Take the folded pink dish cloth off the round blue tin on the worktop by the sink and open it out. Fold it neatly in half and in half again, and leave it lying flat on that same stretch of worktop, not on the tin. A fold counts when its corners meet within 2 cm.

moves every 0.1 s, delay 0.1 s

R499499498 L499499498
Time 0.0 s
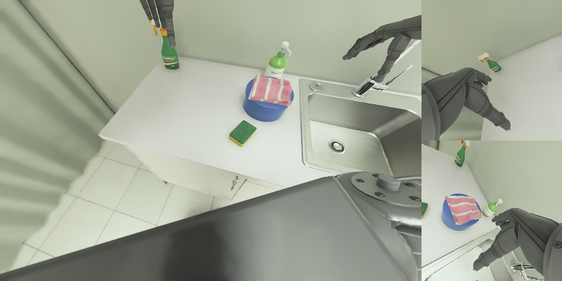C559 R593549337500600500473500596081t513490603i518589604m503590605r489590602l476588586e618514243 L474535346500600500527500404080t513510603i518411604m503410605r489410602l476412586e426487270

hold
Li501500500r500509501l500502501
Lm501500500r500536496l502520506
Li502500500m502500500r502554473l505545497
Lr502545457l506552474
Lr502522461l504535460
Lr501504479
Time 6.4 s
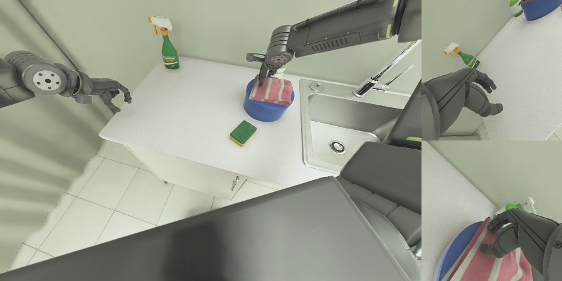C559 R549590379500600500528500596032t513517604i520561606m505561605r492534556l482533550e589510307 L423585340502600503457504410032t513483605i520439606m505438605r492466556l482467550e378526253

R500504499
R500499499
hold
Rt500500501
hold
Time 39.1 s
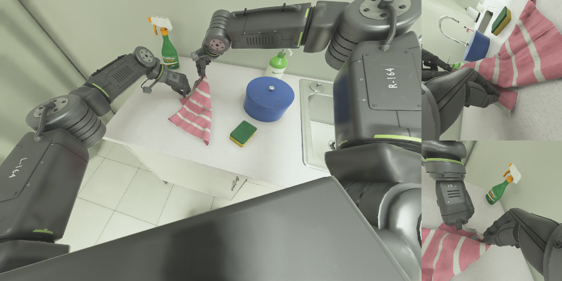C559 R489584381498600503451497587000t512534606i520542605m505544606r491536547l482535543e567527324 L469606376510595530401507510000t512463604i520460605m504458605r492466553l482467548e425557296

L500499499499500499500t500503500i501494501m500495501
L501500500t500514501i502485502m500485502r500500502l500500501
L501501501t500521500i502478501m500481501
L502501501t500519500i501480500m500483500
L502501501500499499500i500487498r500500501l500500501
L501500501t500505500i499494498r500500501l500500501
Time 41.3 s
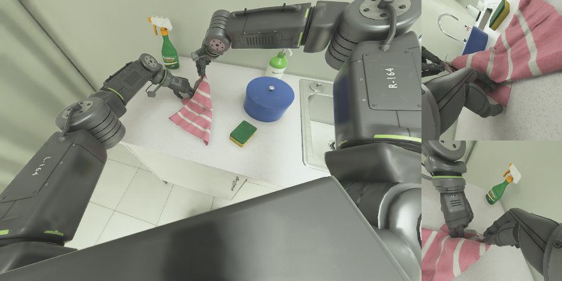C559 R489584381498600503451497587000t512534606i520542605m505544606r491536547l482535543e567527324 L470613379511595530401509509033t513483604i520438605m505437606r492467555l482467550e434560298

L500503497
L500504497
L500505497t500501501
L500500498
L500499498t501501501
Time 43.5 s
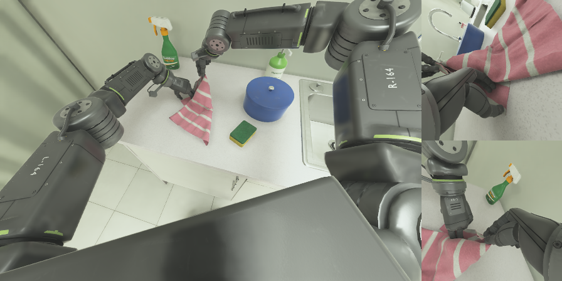C559 R489584381498600503451497587000t512534606i520542605m505544606r491536547l482535543e567527324 L470613379505595531400502510036t514486604i519438605m505437606r492467555l482467550e433560298

Lt499496499i501500500m500503499
Lt499491499i500502500m500505499r500499499l500500499
Lt500487498i500505499m500507498r500500497l500500498
Lt499501501i501500501m500498500r500500501l500500501
L499503498500500499500r500500501l500500501
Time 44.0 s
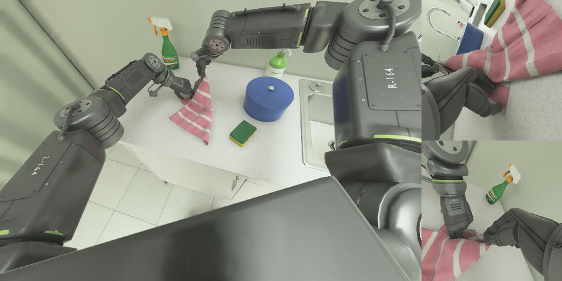C559 R489584381498600503451497587000t512534606i520542605m505544606r491536547l482535543e567527324 L470613379504595531400501510026t513479603i519438604m505441605r492466554l482467549e433560298

L498503498500500498500t499502501i501500501m500501501
Lt500496500i501503500
Li501504500
Lt500495500m500505500
L499503498t500496500m500505500
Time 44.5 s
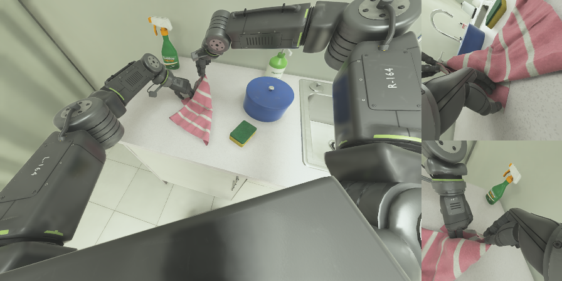C559 R489584381498600503451497587000t512534606i520542605m505544606r491536547l482535543e567527324 L470613379506595530401504510025t512478604i519438605m505443605r492466555l482467550e434560298

Li500504500m500505500
Lt500497500m500505500
Lt500496500m500505500
Li501505500m500505500
Lt500496500m500505500
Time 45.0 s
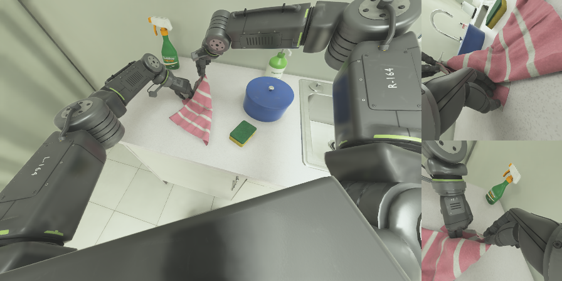C559 R489584381498600503451497587000t512534606i520542605m505544606r491536547l482535543e567527324 L470613379506595530401504510016t512473604i519439605m505450605r492466555l482467550e434560298

Lt500496500m500505500
Lt500496500i500506500m500505500
Lt500496500m500505500
Lt500496500i500506500m500505500
Lt500496500i500508499m500505500
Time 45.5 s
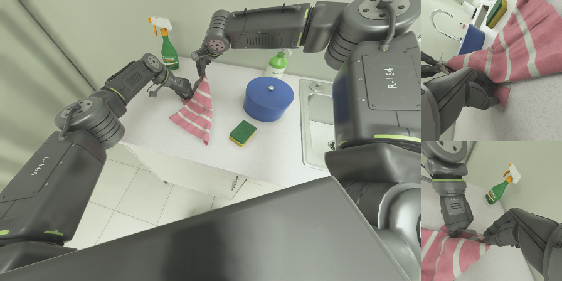C559 R489584381498600503451497587000t512534606i520542605m505544606r491536547l482535543e567527324 L470613379506595530401504510006t513468604i520440606m505457606r492466555l482467550e434560298

Lt500495500
Lt500494500i500509499
Lt500493499
Li500508499
Li500509499
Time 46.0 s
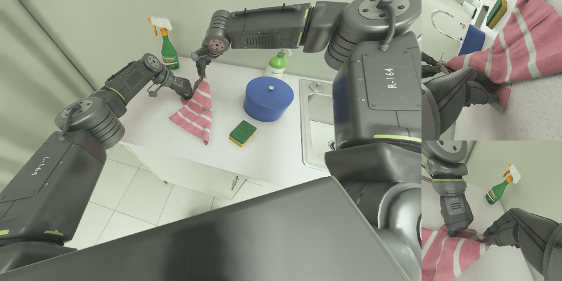C559 R489584381498600503451497587000t512534606i520542605m505544606r491536547l482535543e567527324 L470613379507595530401504510001t513465606i519443606m506459607r492466555l482467550e434560298

hold
Li500509499
L497504499i500510499
L497498499i500510499
L497491498i500511498
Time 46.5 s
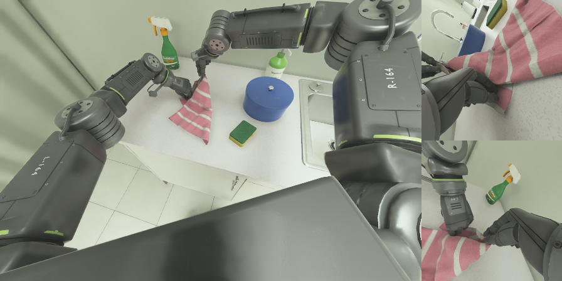C559 R489584381498600503451497587000t512534606i520542605m505544606r491536547l482535543e567527324 L470613379506595530401504510000t514463605i520448607m506459607r492466555l482467550e434560298

L498484498i500510498
L500478497i500507498
L500483496i500506498
Lt500490497i499503499m499506497
Lt499496499i499499500m500500498r500500499l500500499
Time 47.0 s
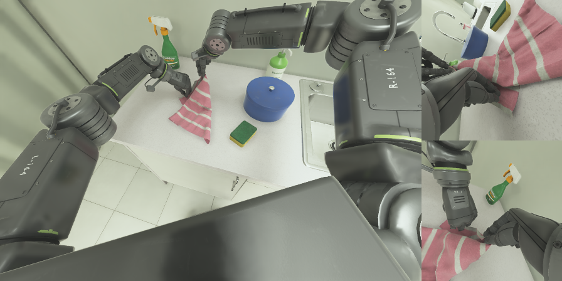C559 R489584381498600503451497587000t512534606i520542605m505544606r491536547l482535543e567527324 L470607378505595531400503510000t513465606i521459605m506459607r492466555l482467550e431557298

L500499498t499499499m500499498
Lt499499499
Lr500500501
Lt500496498i499503499m499502499r500500501
Lt500495498m499503499r499500500
Lr500500499
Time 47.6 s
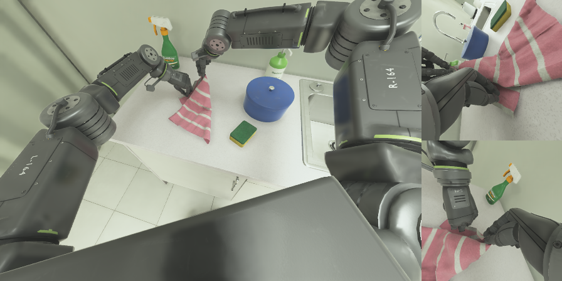C559 R489584381498600503451497587000t512534606i520542605m505544606r491536547l482535543e567527324 L470607378506595531401503510000t513464605i520457606m505457606r492466555l482467549e430557298

Lr500500498l500500499
hold
hold
Lr500499499l501500499
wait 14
L500500498501499500500t500497499i500501500m500501499
L500501498502499499500t500505500i501494501m501493500r500500501l500500501
L501501498503499499500t500515500i502484501m500486500r500500502
L501501498503499498500t500519500i500484500m500484500
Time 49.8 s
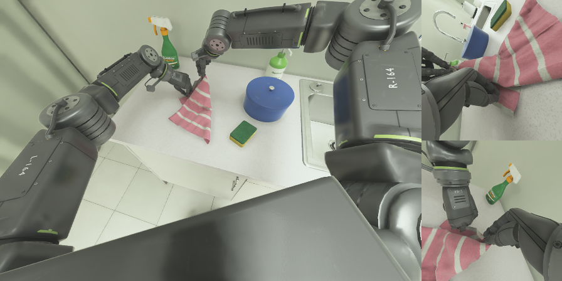C559 R489584381498600503451497587000t512534606i520542605m505544606r491536547l482535543e567527324 L470607378505595531400503509000t513464605i520456606m505457605r492465553l482467548e430557297

L501501498503499498500i500486499m500485500l500500502
L501502498503499498500i498493499r500500501
L500505498m500496500r500501501
L500508498
L500510498
